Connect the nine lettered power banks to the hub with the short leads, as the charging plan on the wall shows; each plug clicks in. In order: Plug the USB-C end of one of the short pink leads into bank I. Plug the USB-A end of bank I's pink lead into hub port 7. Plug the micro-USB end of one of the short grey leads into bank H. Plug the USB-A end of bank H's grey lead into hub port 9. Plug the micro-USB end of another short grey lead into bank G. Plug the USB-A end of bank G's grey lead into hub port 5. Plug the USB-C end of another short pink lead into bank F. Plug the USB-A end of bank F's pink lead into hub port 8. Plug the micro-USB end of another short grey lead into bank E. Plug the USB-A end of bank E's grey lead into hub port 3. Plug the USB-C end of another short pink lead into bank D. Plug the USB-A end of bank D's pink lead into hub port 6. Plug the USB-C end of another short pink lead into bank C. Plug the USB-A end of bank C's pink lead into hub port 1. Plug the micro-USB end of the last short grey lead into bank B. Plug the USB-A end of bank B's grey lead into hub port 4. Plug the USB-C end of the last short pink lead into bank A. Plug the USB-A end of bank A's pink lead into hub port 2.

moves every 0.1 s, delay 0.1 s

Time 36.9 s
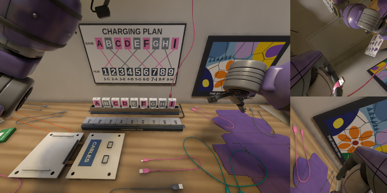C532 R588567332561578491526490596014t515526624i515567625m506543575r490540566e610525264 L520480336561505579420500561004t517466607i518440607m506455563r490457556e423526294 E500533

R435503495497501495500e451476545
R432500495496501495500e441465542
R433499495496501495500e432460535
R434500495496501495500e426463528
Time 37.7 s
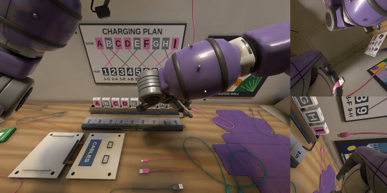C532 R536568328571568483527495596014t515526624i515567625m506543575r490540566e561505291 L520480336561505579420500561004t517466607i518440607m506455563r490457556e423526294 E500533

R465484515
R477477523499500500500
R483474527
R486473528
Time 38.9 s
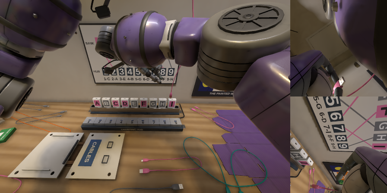C532 R511544351573566481528497596014t515526624i515567625m506543575r490540566e530509293 L520480336561505579420500561004t517466607i518440607m506455563r490457556e423526293 E500533

hold
hold
hold
hold
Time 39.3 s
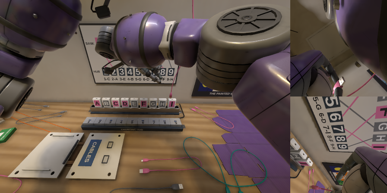C532 R511545351573566482527497596014t515526624i515567625m506543575r490540566e530509293 L520480336561505579420500561004t517466607i518440607m506455563r490457556e423526293 E500533

R503504501501501499500t500502500
R506509501502502499500t500506499i500496499m500500498r500500499e505508504
R511516502503504499500t500501500i500499500m500500499e510514506
R514521503504505498500e509514506
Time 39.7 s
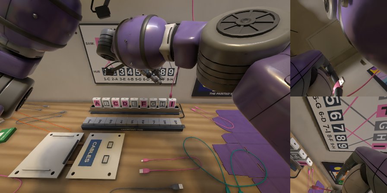C532 R512546351574565481528495596012t515528624i515566625m506543575r490540566e531511294 L520480336561505579420500561004t517466607i518440607m506455563r490457556e423526294 E500533

R516524503504505497500m500500501e509513505
R515523502504505498500t500499500e508510504
R514520500503504499500t500505499i500497499m500500499
R513514499t500501500i499500500m500501500r500500501e510500501
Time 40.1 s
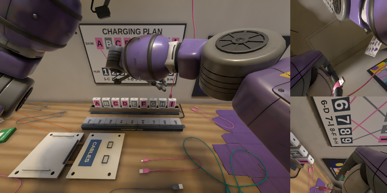C532 R518555352574564480535489593012t515527624i516566625m506543574r490540566e535516296 L520480336561505579420500561004t517466607i518440607m506455563r490457556e423526294 E500533

R512513497t500504499i500497499m500500499r500501500e511497500
R511510497t501506499i501494499m500500497r500500498e509496500
R509507498t500498500i500501500m500500501r500501500e508499501
R506505498r500500501
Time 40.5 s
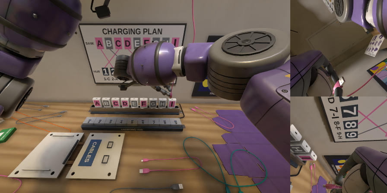C532 R523561352574564480536487592007t515532623i516563624m506543573r490541565e539516296 L520480336561505579420500561004t517466607i518440607m506455563r490457556e423526294 E500533

Ri499504501m500500502
hold
hold
hold
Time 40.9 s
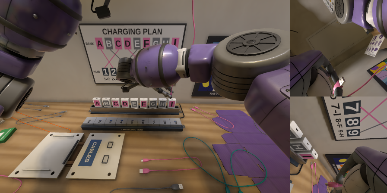C532 R525562351574564480536488592011t515528624i515565625m506544574r490541566e540516296 L520480336561505579420500561004t517466607i518440607m506455563r490457556e423526294 E500533

hold
Rt500502500i500498500
Rt500504500i500496500
Ri500496500
Rt500504500i500496500
Ri500496500
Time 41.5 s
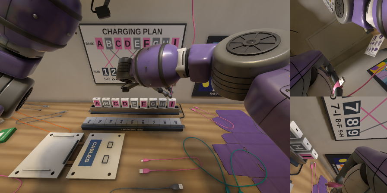C532 R525562351574564480536488592006t515532624i515562625m506543574r490541566e540516296 L520480336561505579420500561004t517466607i518440607m506455563r490457556e423526294 E500533

Rt500503500i501496500
Rt500503500i501495500
Rt500503500i501495500
Rt500503500i500495500
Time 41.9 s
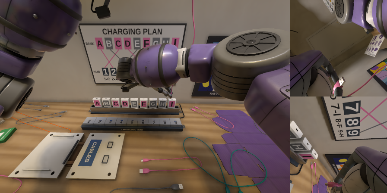C532 R525562351574564480536488592000t515535624i516557626m506543574r490541566e540516296 L520480336561505579420500561004t517466607i518440607m506455563r490457556e423526294 E500533

Rt499503500i500495500
Rt499500500i500498500
Rt500504499i501495498m500500499r500500499
Rt502509497i502490496m500500497r500500497
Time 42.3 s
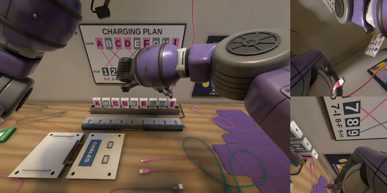C532 R525562351574564480536488592000t515535625i516553626m506543574r490541566e540516296 L520480336561505579420500561004t517466607i518440607m506455563r490457556e423526294 E500533

Rt502513496i501492496
Rt502514495i501494496m500500497r500500497
Rt502512496i501495497m500500497r500500497
Rt502513495m500500497
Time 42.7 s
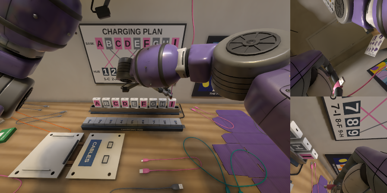C532 R525562351574564480536488592000t515536624i516552626m506543571r490541563e540516296 L520480336561505579420500561004t517466607i518440607m506455563r490457556e423526294 E500533

Rt502510497i502491496m500500497r500500497
hold
R500500501t501508498m500500497r500501497 L500501501
R503503507501497500500 L500506504
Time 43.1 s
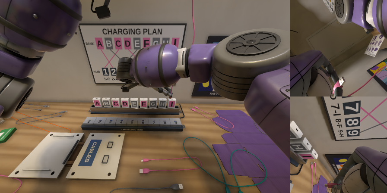C532 R525562351574564480536488592000t515537624i517553625m506544567r490541560e540516296 L520480336561505579420500561004t517466607i518440607m506455563r490457556e423526294 E500533

R506506514501494500500 L500512509
R511511525500489500500t502510497m500501497r500501498 L501521517
R514515534500485501500 L502528523
R517517539501482501500 L502533526
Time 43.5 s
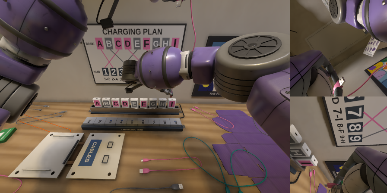C532 R528565359576564488526487596000t515537624i517553625m506544564r490542557e542517297 L520486341561505579420500561004t517466607i518440607m506455563r490457556e424530294 E500533

R517517538502482501500 L501533526
R515518533502484501500e517508501 L501533526
R511518525501488501500 L501532526
R506518516501492501500 L501534526e507519501
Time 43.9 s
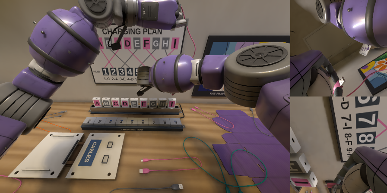C532 R533571372576565504507486599000t515537624i517553625m506545563r490542556e549521298 L520498350561505579421500561004t517466607i518440607m506455563r490457556e426540295 E500533

R503517507e507516502 L501531524e507516500
R501515501 L501525520e506514499
R501511500 L501517514e506509500
R500505500 L500509507
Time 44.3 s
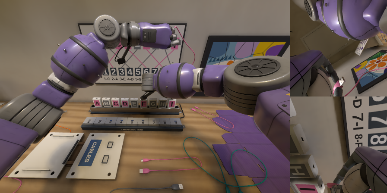C532 R535579377575566510500485599000t515537624i517553625m506545563r490542556e552526298 L521511360561505579421500561004t517466607i518440607m506455563r490457556e429547295 E500533

hold
hold
L500499500
hold
hold
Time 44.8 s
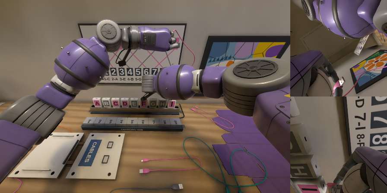C532 R535580377575566510500485599000t515537624i517553625m506545563r490542556e552527298 L521513361561505579420500561004t517466607i518440607m506455563r490457556e430548295 E500533

R500501500
R501503499
R501504499
R501503500
R500502500
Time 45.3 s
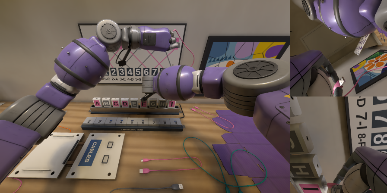C532 R535581377575566510500485599000t515537624i517553625m506545563r490542556e552528298 L521513361561505579420500561004t517466607i518440607m506455563r490457556e430548295 E500533

R500502500
R500503500
R500503500
hold
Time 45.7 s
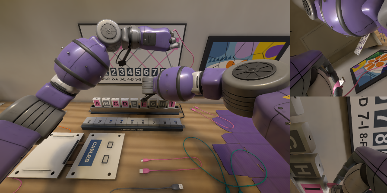C532 R535582377575566510500485599000t515537624i517553625m506545563r490542556e552528299 L521513361561505579420500561004t517466607i518440607m506455563r490457556e430548295 E500533

hold
R501501500500500508500
R502500500500500515500
R503500500500500519500
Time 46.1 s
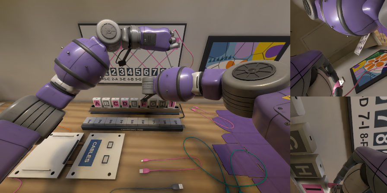C532 R535582377574566510500485599000t515538624i517554625m506545563r490542556e553528298 L521513361561505579420500561004t517466607i518440607m506455563r490457556e430548295 E500533

R503501500500500520500
R503501500500500520500t501509497i501489496r500501499
R503501500500500519500
R502501500500500512500
